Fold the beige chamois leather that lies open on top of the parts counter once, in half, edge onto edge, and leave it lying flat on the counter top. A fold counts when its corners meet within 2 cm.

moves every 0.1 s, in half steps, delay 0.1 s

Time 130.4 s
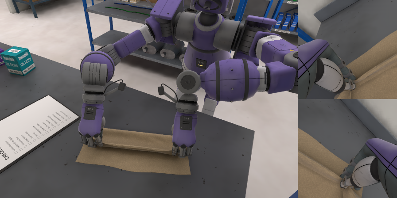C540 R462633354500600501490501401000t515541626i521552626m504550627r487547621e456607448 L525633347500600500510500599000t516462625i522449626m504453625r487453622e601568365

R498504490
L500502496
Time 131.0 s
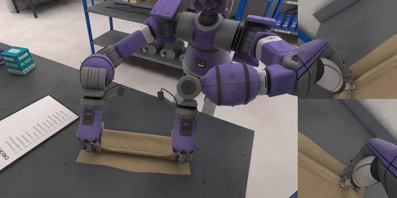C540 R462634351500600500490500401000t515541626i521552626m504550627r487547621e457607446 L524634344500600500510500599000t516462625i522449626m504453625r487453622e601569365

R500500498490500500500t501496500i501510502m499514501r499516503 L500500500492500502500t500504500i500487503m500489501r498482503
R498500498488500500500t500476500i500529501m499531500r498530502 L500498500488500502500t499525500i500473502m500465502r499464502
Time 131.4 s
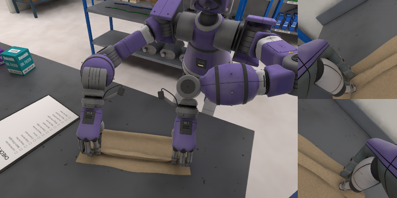C540 R461634351500600494490494401024t515530626i522567629m503570628r486568624e457608448 L524634344499600494510506599025t515473626i522433628m503432627r486428625e601569365

R500498498486500502500t500482498i499514497m501513498r502513498 L498498498484500500500t500516498i499485497m501487498r502492498
R500498498486500502500r501505498 L500498498486500500500i500493498r501495498
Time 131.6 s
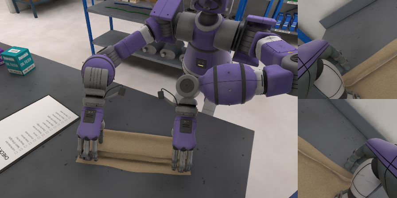C540 R461634350499599488490488401059t515510625i521584627m504582626r487586623e456610450 L524634343498599488510512599058t515489625i521417627m504414626r487416623e600569365

R500498498484500500500t500497499 L500498498486500502500i500496499e492492502
R500492496488500500500i500501500 L500492496488500502500t500501500
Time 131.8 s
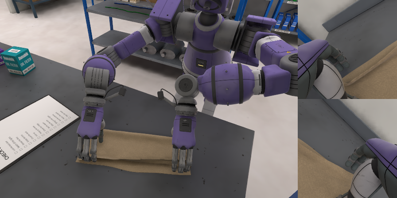C540 R461634350498599483490483402067t515506625i521587625m504588625r488588622e455611452 L524634343498599483510517598067t515494624i521413625m504412625r488413622e600569365

R498480494 L498478494
R500460492 L500460492
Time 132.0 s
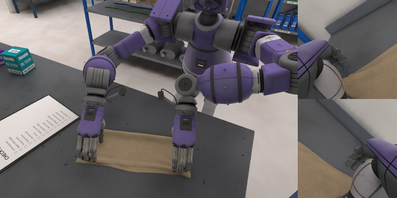C540 R461633349498598480490479403068t515506624i521588625m504588625r488589621e455612454 L524633342498598479510521597068t515495624i521412625m504412625r488412621e599568365

R502440496 L500442496
R502428510502500500500 L502430510504500498500
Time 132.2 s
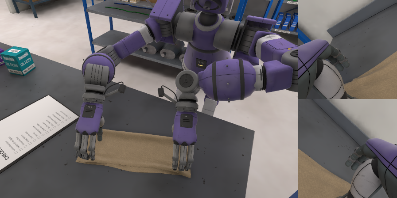C540 R461628348498598480490479403068t515505624i521588625m504588625r488589621e455610453 L524628341498598479510521597068t515495624i521412625m504412625r488411621e600566366

R502422530506500500500e488468496 L502422528508500498500e510454512
R505428550510500498500 L507428550510500498500e508456512
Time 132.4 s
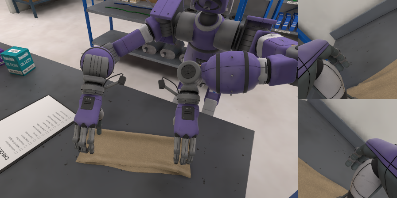C540 R461620350498598480490480402068t515505624i521588625m504588625r488589621e454607451 L524620343498598481510519598068t515495624i521412625m504412625r488411621e601563366

R509440566512500498500 L509438568510500500500e504462512
R509456570510500500500 L509456572510500500500e502470510
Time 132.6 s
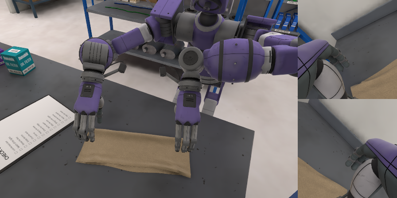C540 R462613356499599484490484402068t515505624i521588625m504588625r488589621e453604452 L525613349498599484510516598068t515495624i521412625m504412625r488411621e602558368

R507474566510500500500 L507474566510500498500e494474510
R505486548 L504486546e492486506
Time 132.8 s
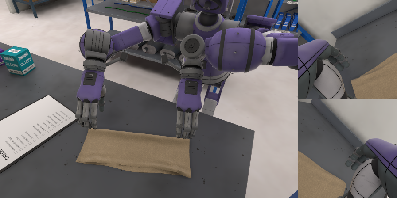C540 R463609363498599487490487401068t515505624i521588625m504588625r488589621e450601455 L526608357498599488510513599068t515495624i521412625m504412625r488411621e602555369

R502496522 L502496520
hold
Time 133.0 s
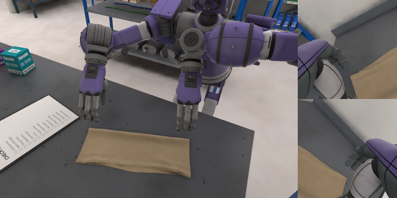C540 R463607368498599489490489401068t515505624i521588625m504588625r488589621e449600459 L526607361499599489510511599068t515495624i521412625m504412625r488411621e601553369

L500502500
hold
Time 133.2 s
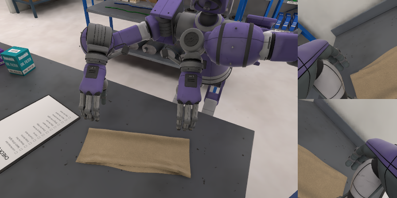C540 R463607368499599489490489401068t515505624i521588625m504588625r488589621e448600459 L526607361499599489510511599068t515495624i521412625m504412625r488411621e601553369

hold
R500500500
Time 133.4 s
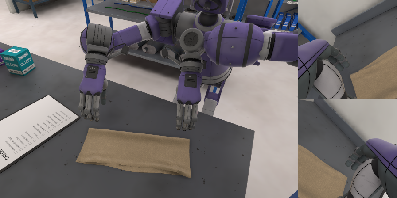C540 R463607368499599489490489401068t515505624i521588625m504588625r488589621e448600459 L526607361499599489510511599068t515495624i521412625m504412625r488411621e601553369

hold
hold
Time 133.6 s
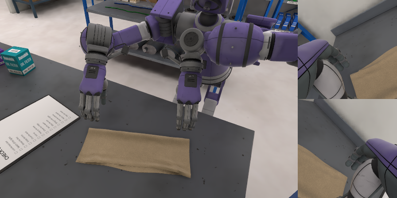C540 R463607368499599489490489401068t515505624i521588625m504588625r488589621e448600459 L526607361499599489510511599068t515495624i521412625m504412625r488411621e601553369

hold
hold
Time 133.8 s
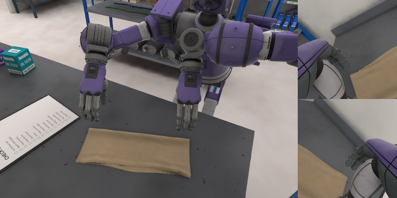C540 R463607368499599489490489401068t515505624i521588625m504588625r488589621e448600459 L526607361499599489510511599068t515495624i521412625m504412625r488411621e601553369

hold
hold
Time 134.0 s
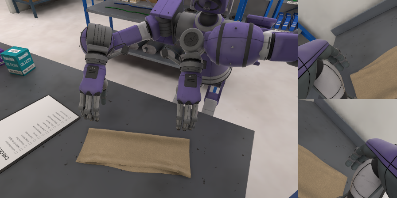C540 R463607368499599489490489401068t515505624i521588625m504588625r488589621e448600459 L526607361499599489510511599068t515495624i521412625m504412625r488411621e601553369

done
